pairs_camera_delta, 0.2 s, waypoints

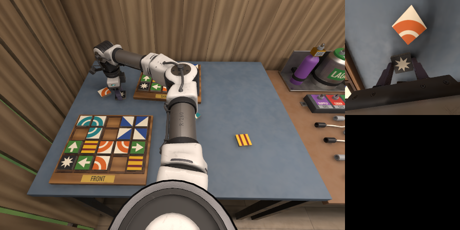R -254 -104 813, 0 61 80, -16 -79 60, 49. Base. Head 0 52. Camera 595, 0 -62 -79

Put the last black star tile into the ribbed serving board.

position x=+0 y=-3 z=-4 grip=-10 | base forward=+0 left=+0 turn_left=+0.0
